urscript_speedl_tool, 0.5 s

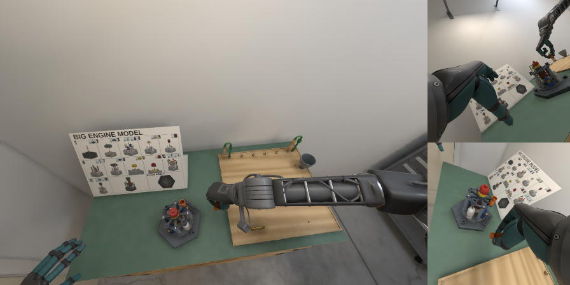R 11 587 182, -3 100 -4, -87 0 50, 2, tips 16 34 124, 16 59 125, 6 45 65, -10 42 58. L -390 572 16, 34 64 68, -27 76 -58, 96, tips 15 12 123, 21 -106 124, 4 -106 125, -13 -107 122. Base. Camera 722, 0 78 62, 100 0 0

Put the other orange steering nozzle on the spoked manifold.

speedl(in_tool([0.121, 0.096, -0.077, -0.02, -0.65, -0.24]), a=5) # right
rq_move(255) # right
set_thumb([0.000, 0.000, 0.000]) # right
set_index([0.000, 0.000, 0.000]) # right
set_middle([0.000, 0.000, 0.003]) # right
set_ring([0.000, -0.002, 0.004]) # right
speedl(in_tool([0.000, 0.000, 0.000, 0.00, 0.00, 0.00]), a=5) # left
rq_move(0) # left
set_thumb([0.000, 0.000, 0.000]) # left
set_index([0.000, 0.000, 0.000]) # left
set_middle([0.000, 0.000, 0.000]) # left
set_ring([0.000, 0.000, 0.000]) # left
set_base([0.000, 0.000, 0.000])
